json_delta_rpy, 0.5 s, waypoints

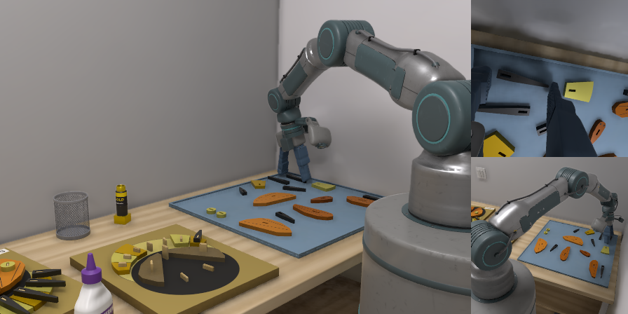R 718 -175 29, -15 -23 -96, -97 -13 19, 88. Base. Camera -566 756 472, 86 -46 -24, -47 -88 0

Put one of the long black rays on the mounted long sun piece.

{"arm": {"position": {"x": 0.0, "y": -0.7, "z": -5.8}, "rotation": {"roll": 0.0, "pitch": -0.1, "yaw": 0.0}, "grip": 0.86}, "base": {"forward": 0.0, "left": -0.1, "turn_left": 0.0}}
